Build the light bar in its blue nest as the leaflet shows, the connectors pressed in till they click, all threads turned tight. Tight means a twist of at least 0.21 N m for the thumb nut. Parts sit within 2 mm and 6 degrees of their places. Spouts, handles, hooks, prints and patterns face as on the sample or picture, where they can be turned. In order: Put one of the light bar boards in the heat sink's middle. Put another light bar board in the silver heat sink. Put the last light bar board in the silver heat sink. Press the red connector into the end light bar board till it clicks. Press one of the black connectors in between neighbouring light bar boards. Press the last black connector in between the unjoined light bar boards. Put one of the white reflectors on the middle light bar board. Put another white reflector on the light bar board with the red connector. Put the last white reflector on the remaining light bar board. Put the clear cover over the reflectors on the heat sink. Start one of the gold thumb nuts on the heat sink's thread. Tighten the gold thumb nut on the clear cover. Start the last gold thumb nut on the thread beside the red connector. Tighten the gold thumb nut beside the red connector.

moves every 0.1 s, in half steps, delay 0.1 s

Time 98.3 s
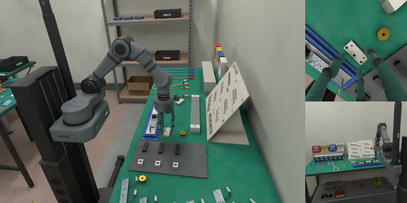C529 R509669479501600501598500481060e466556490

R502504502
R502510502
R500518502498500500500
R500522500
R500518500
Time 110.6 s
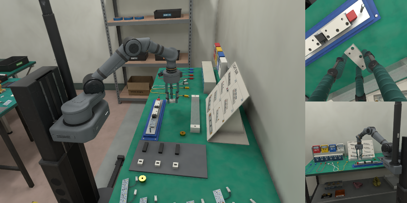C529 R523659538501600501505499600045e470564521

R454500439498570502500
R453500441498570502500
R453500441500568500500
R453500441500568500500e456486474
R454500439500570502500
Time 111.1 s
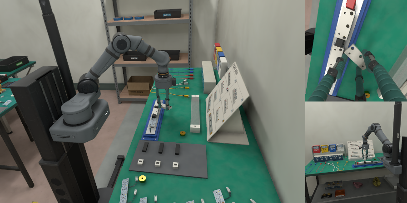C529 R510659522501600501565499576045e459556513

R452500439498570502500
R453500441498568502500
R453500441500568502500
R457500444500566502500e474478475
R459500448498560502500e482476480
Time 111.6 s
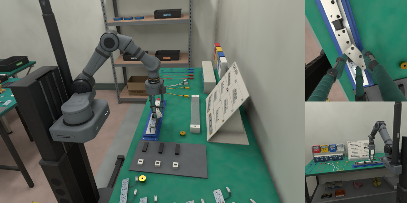C529 R497659505501600501598498520045e448551505

R472502461498544502500e489482485
R482502476500528502500e495490489
R491502489500514502500
hold
hold
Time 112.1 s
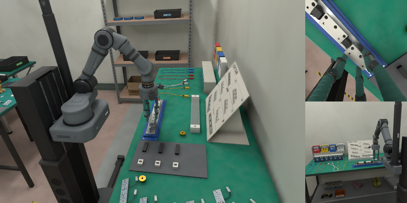C529 R490659496501600501599499483045e445547501

R502502500
R502504500
R502506500500502500500
R500510500
R500514500
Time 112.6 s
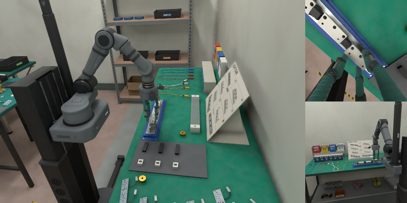C529 R491661496500600500598500482045e446548501

R500516500
R500516500
R500514500
R500508502
hold
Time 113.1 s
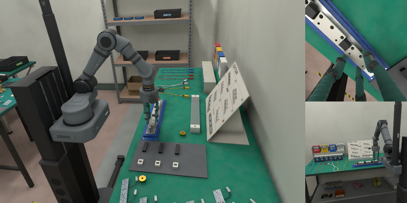C529 R490664496500600500598500482045e448550501

hold
R500502500500498500510
hold
hold
hold
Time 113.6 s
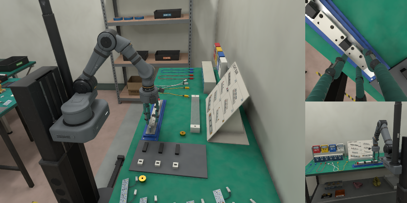C529 R490665496500600500599500483054e448550501

hold
hold
R500484500500500500524
R502470502
R515472508504492498500
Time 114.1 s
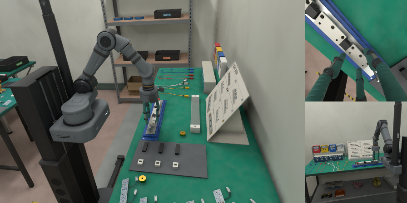C529 R491663496501600500599499483059e447549501

R533486513508480499500
R558496526512462497500
R581500536519448494500
R592500543523442488500
R596500543524438484500
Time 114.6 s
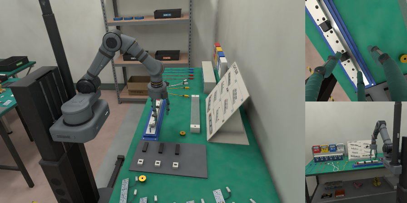C529 R505660503502599512599496515079e454551500

R596500543524438482500
R598500546524440478500
R598502546523440474500
R598500546523440472500
R598500546521442470500e568556484
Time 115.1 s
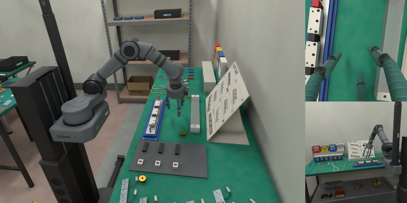C529 R531660515506594534572472564079e473560496

R598502544521446468500e564560484
R592502543521448466500
R587500538519452466500
R565500530515466473500
R540500520510480483500
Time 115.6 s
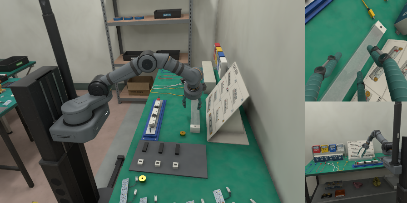C529 R556660526509584553523446581079e492576491

R519500510505492490500
R506500503
hold
R500500500500500498500
hold
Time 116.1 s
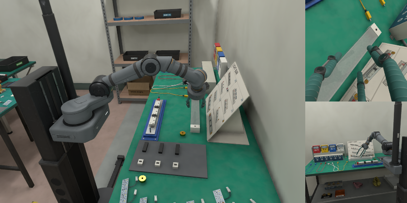C529 R559660528511582556515443581079e496580490

hold
R500506500
R500514500
R500524500
R500528498
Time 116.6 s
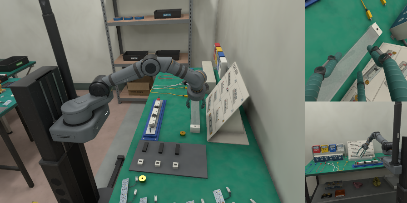C529 R559662528511582556515443581079e496581490

R498530498
R498530500
R500524500
R500516500
R500508500
